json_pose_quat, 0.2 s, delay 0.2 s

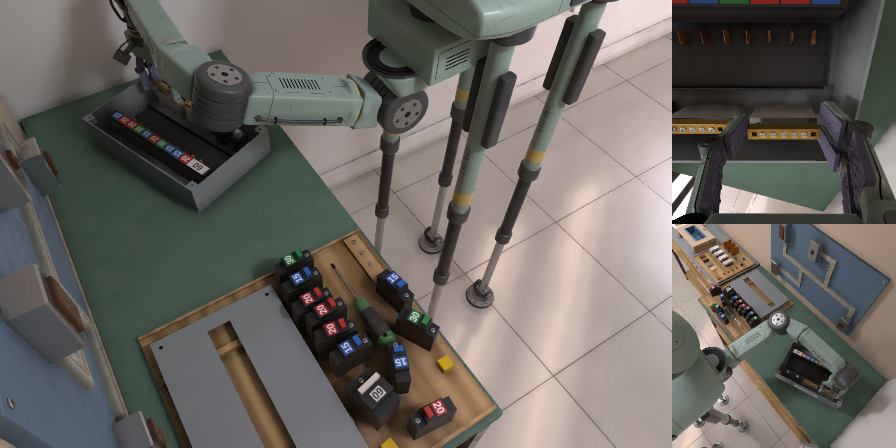R 583 -419 84, 0 0 -100, 34 -94 0, 73. Base. Camera 792 680 923, -32 -51 -80, -84 54 -1
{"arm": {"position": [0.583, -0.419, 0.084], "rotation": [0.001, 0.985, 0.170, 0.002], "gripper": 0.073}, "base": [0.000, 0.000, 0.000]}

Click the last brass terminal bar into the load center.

{"arm": {"position": [0.582, -0.419, 0.061], "gripper": 0.064}}
